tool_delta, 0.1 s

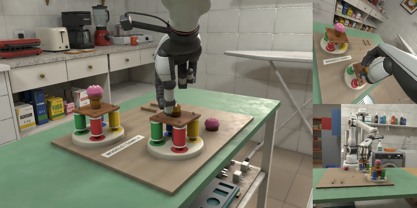R 25 204 637, 0 100 1, -9 -1 100, 28, tips 24 45 176, 33 93 177, 9 96 178, -14 57 94, -31 56 84. Camera 339, -1 30 95, 100 2 0

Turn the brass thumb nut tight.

R489497501501500500503t498495501m500498499r500500500l500500499
